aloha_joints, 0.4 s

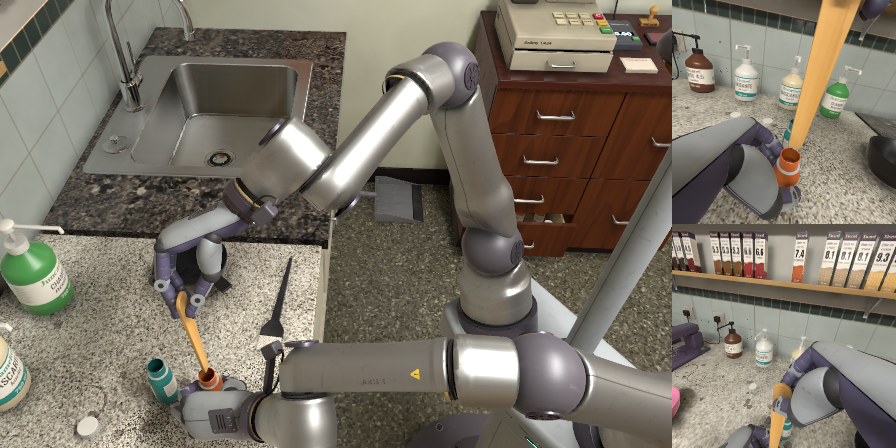R joints -15 9 99 -57 35 89, 589 -257 263, 38 34 -86, 79 -60 11, 0, tips 17 45 136, 23 61 138, 6 59 138, -12 56 134. L joints -36 59 62 22 22 13, 590 -252 53, -21 -68 -71, -96 29 1, 29, tips 18 -28 136, 24 -73 138, 6 -75 138, -13 -68 134. Camera 666 217 877, -39 -57 -72, -83 56 0
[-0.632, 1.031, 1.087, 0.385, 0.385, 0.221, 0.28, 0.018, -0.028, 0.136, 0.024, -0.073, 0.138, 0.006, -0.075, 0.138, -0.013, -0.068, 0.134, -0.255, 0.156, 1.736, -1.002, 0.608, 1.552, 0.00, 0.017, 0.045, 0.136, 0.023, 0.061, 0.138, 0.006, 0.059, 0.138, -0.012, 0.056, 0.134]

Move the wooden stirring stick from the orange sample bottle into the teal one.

[-0.631, 1.033, 1.086, 0.387, 0.386, 0.220, 0.13, 0.019, -0.056, 0.128, 0.023, -0.056, 0.133, 0.005, -0.064, 0.134, -0.014, -0.068, 0.134, -0.258, 0.158, 1.724, -0.991, 0.616, 1.539, 0.01, 0.020, 0.076, 0.121, 0.022, 0.042, 0.129, 0.005, 0.048, 0.132, -0.012, 0.056, 0.134]
